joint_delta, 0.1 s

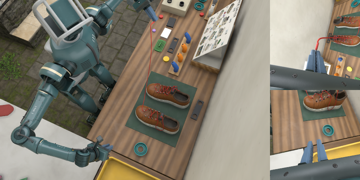R joints 104 87 -105 98 -57 70 -90, 431 -389 199, 24 55 -80, 96 -1 28, 12. L joints 129 63 -71 117 -84 85 -37, 410 215 539, 79 -28 -55, -57 0 -82, 2. Torso joints 395. Base. Camera 676 -530 1392, -20 38 -90, 90 43 -2

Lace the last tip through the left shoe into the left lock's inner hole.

R500506508476503528481500 L509404509439503499530498 B500500500
